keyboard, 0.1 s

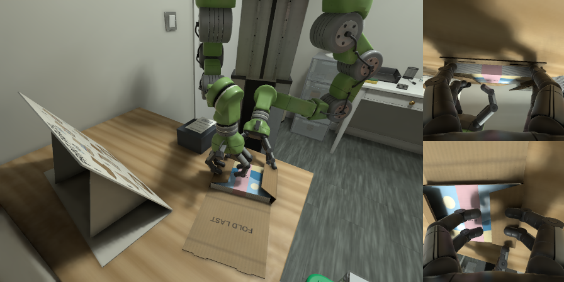R 73 437 466, 13 99 -4, -94 13 30, 36, tips 18 -27 130, 18 26 130, -18 26 130, -18 -27 130. L 143 437 522, -27 67 -69, 95 4 -32, 126, tips 18 72 146, 18 -73 146, -18 -73 146, -18 86 142. Base. Camera 468, 2 56 83, 100 -3 0

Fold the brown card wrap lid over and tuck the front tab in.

R> a4 r8 s14 z3 L> a1 f1 k1 thumb 0 1 0 ring 0 -2 1
